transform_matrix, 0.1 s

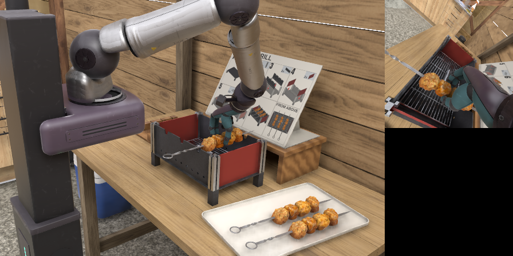R 479 2 169, 0 -1 -100, -1 100 -1, 21, tips 15 24 124, 23 65 125, 7 54 126, -10 43 56, -22 41 51. Base. Camera -339 -896 686, 57 73 -37, 79 -61 2
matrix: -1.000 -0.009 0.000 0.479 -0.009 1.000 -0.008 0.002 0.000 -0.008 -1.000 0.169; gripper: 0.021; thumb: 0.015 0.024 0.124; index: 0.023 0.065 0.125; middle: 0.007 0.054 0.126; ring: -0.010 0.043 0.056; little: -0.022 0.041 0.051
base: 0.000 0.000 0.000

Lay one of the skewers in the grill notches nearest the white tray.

matrix: -1.000 -0.008 0.001 0.479 -0.008 1.000 -0.008 0.002 -0.001 -0.008 -1.000 0.158; gripper: 0.007; thumb: 0.016 0.036 0.122; index: 0.023 0.059 0.124; middle: 0.006 0.049 0.123; ring: -0.010 0.043 0.055; little: -0.021 0.041 0.052
